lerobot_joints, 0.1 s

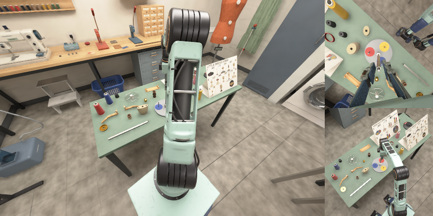R joints 43 32 9 83 -6 66 -80, 471 -327 236, -1 0 -100, -74 67 1, 26. Torso joints 350. Base. Camera -17 87 705, 53 -41 -74, -61 -79 0
{"j1.pos": 42.7, "j2.pos": 32.4, "j3.pos": 9.4, "j4.pos": 82.6, "j5.pos": -5.9, "j6.pos": 66.2, "j7.pos": -80.2, "grip.pos": 19, "t1.pos": 349.6, "forward.pos": 0.0, "left.pos": 0.0, "turn_left.pos": 0.0}

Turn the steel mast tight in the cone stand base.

{"j1.pos": 46.4, "j2.pos": 32.8, "j3.pos": 14.8, "j4.pos": 82.7, "j5.pos": -9.0, "j6.pos": 66.3, "j7.pos": -103.7, "grip.pos": 19, "t1.pos": 349.7, "forward.pos": -0.1, "left.pos": 0.0, "turn_left.pos": 0.0}
